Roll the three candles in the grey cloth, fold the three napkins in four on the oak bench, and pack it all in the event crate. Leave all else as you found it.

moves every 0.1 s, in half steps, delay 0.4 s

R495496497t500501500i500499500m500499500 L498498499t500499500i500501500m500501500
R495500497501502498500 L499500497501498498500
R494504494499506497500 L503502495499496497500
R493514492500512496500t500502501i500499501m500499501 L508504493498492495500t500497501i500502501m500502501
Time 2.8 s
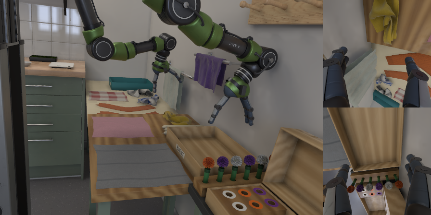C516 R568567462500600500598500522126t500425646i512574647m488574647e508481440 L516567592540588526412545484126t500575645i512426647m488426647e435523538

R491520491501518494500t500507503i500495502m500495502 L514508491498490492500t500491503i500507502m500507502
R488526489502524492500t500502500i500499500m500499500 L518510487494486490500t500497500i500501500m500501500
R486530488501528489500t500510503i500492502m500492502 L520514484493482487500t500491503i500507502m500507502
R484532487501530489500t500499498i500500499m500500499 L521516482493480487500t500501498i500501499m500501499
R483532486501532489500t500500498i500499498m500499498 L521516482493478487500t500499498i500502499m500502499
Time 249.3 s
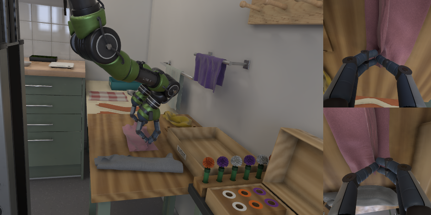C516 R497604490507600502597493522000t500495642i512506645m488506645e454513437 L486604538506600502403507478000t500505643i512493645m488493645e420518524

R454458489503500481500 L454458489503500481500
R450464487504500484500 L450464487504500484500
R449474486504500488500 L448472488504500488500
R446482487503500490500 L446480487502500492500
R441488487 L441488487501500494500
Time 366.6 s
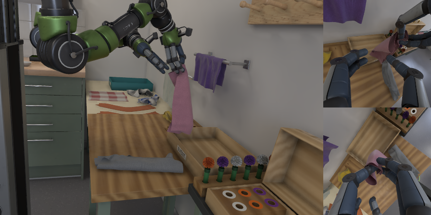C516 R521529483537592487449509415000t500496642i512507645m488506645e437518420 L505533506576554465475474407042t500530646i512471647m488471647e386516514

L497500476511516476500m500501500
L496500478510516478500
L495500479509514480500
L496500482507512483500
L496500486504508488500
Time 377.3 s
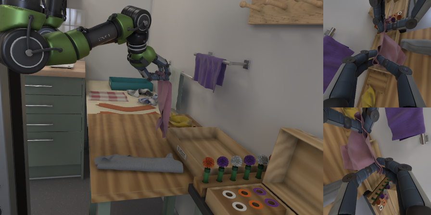C516 R506538482569559541567426494000t500496642i512506645m488506645e419517403 L501539504574547451434565462000t500505642i512492645m488492645e389517517

R492502498497482496500 L492498502517510493500
R492502498499486497500 L495500502514508496500
L495500502508504498500
hold
R499498497
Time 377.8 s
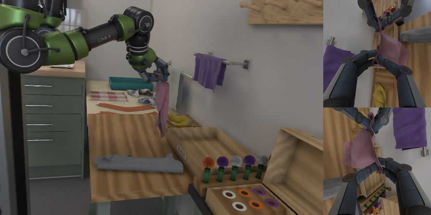C516 R504539482561559553564424511000t500496642i512506645m488506645e417517403 L499540504572550452436575481000t500505642i512492645m488492645e388517517

hold
hold
hold
hold
hold
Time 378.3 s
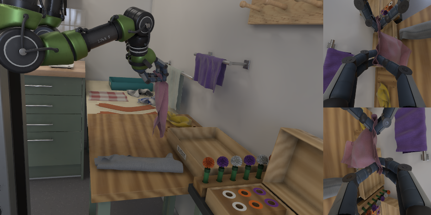C516 R504540483559559555563423514000t500496642i512506645m488506645e417517403 L499540505572551453437576486000t500505642i512492645m488492645e387517517

hold
hold
hold
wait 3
R490500497499500502500 L489498499
R479500493 L480500496
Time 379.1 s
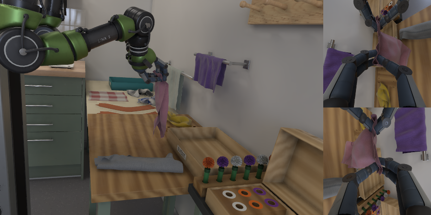C516 R504540483559559555563423514000t500496642i512506645m488506645e417517403 L499540505572551453437576486000t500505642i512492645m488492645e387517517

R464502492 L464500492499498502500
R451502490498502504500 L451502490498498504500
R440502488500502504500 L439502487497498505500
R435504486499500506500 L434504487
R433506485499500506500 L435506486499500506500
R437508487498500508500 L437508487499500506500
R441508487498500508500 L441508487498500508500
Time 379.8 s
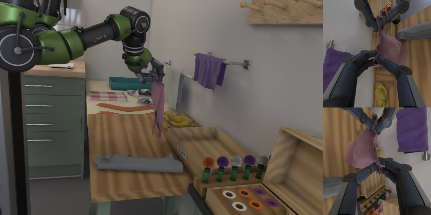C516 R499540482558560555564424515000t500496642i512506645m488506645e414516400 L494540504572552453436576486000t500505642i512492645m488492645e382516517

R443510488498500508500 L443510488498500508500
R446510487498500508500 L446510487498500508500
R448510488498500508500 L448512488497500510500
R452512488499500511500 L451512490497500510500
R459514492499498511500 L459514492497500510500
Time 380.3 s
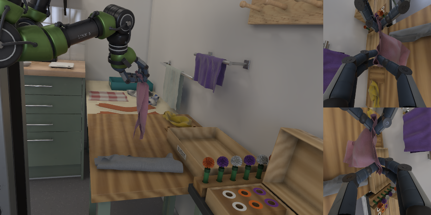C516 R484542479555564554568428515000t500496642i512506645m488506645e408513389 L479542500569555453433572484000t500505642i512492645m488492645e367510514

R473516495498498508500 L472516494498500508500
R486518497499500506500 L488518498499500506500
R500520500499500506500 L502520501500500504500
R511522501 L512522504500500504500
R520526504498500504500 L520526506
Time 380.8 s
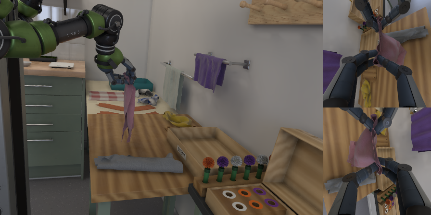C516 R474544476551568553572433516000t500496642i512506645m488506645e407510383 L469544498566558452428568483000t500505642i512492645m488492645e361507513

R524528506498500504500 L524528506498500504500
R528528506 L526530507498500504500
R528528506500500504500 L528528508500500504500
R530530507500500504500 L530530507500500504500
R533532506500500504500 L532530508500500504500
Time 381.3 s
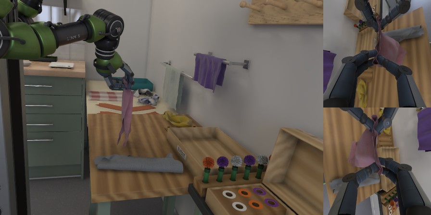C516 R474549476548570552575436517000t500496642i512506645m488506645e406511384 L469549498564560452426565483000t500505642i512492645m488492645e362508513

R535532507500500504500 L536532508499500506500
R539532507499500506500 L538532509499500506500
R539532507499500506500 L540534510499500506500
R541534508497500505500 L540534510499500506500
R538534509497500505500 L540534510499500506500
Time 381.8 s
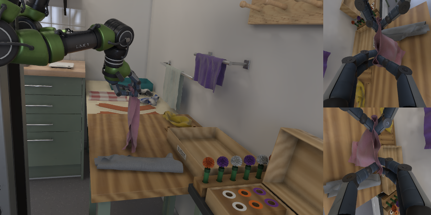C516 R480556478546572552577438517000t500496642i512506645m488506645e408513391 L475556499562562451424562482000t500505642i512492645m488492645e370511514

R538536509498500508500 L538536509499500506500
R539536507498500508500 L538536509498500508500
R539538507498500508500 L538538509498500508500
R539538507497500510500 L538538509499500511500
R538540509497500510500 L538540509499500511500
